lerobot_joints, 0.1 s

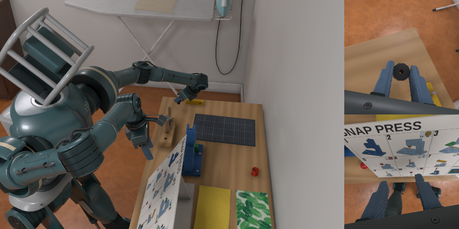R joints 123 4 -97 110 -75 70 -100, 325 92 306, 23 15 -96, 42 -91 -4, 45. L joints 7 73 -17 52 52 -98 -48, 179 740 55, -61 20 -76, 30 95 1, 26. Torso joints 387. Base. Camera 743 -738 1173, -30 73 -61, 92 38 1
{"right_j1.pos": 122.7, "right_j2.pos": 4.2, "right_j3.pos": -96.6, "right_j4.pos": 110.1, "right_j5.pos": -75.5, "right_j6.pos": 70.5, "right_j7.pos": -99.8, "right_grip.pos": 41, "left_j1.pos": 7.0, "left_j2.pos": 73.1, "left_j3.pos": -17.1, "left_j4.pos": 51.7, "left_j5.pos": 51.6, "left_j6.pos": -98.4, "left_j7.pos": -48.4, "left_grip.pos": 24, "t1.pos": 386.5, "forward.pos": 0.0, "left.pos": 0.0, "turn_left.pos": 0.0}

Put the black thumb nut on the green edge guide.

{"right_j1.pos": 122.7, "right_j2.pos": 4.2, "right_j3.pos": -96.6, "right_j4.pos": 110.2, "right_j5.pos": -75.5, "right_j6.pos": 70.4, "right_j7.pos": -99.8, "right_grip.pos": 41, "left_j1.pos": -6.4, "left_j2.pos": 81.6, "left_j3.pos": -12.9, "left_j4.pos": 65.3, "left_j5.pos": 59.3, "left_j6.pos": -95.3, "left_j7.pos": -47.4, "left_grip.pos": 0, "t1.pos": 386.6, "forward.pos": 0.1, "left.pos": -0.1, "turn_left.pos": 0.0}
